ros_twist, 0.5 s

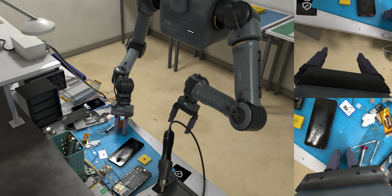R 372 -56 21, 35 27 -90, 61 -79 0, 26. L 168 115 55, 46 0 -89, 0 -100 0, 94. Base. Camera 946 801 910, -53 -63 -57, -76 64 1

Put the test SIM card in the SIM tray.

right_twist: {linear: {x: 0.000, y: 0.000, z: 0.014}, angular: {x: 0.00, y: 0.00, z: 0.00}}
right_gripper: {position: 0.026}
left_twist: {linear: {x: 0.000, y: 0.000, z: 0.000}, angular: {x: 0.00, y: 0.00, z: 0.00}}
left_gripper: {position: 0.094}
cmd_vel: {linear: {x: 0.000, y: 0.000}, angular: {z: 0.000}}
